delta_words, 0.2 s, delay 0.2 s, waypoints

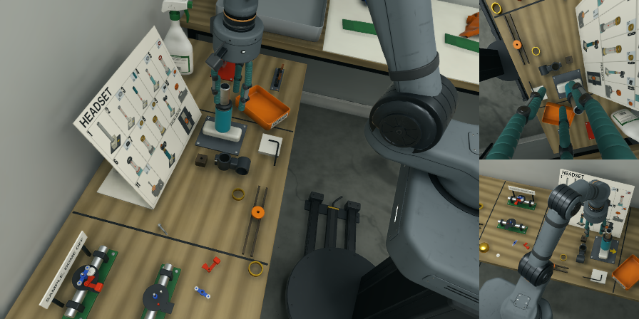R 27 552 591, -1 100 1, -98 0 -22, 57. Base. Camera 792, 7 81 59, 100 -8 0

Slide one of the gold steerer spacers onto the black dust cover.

R right 21 down 31 near 90 cw 3 tipright 1 B500500500
